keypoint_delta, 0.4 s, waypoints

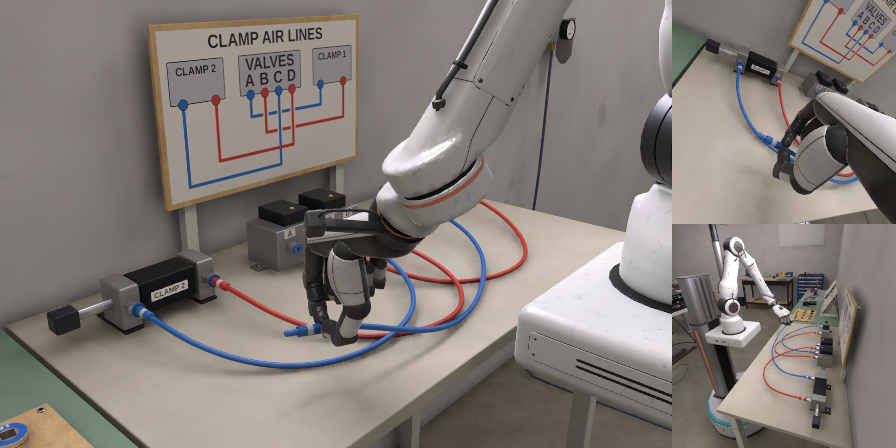R -13 405 711, -14 99 3, -39 -8 92, 0, tips 25 57 154, 26 79 157, 9 64 88, -15 61 79, -32 60 72. Base. Camera 473, 0 34 94, 100 1 0

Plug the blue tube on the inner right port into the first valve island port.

R519491537467493513477492516t503521488i505479487m500500501r500500500l501500500 B500500500
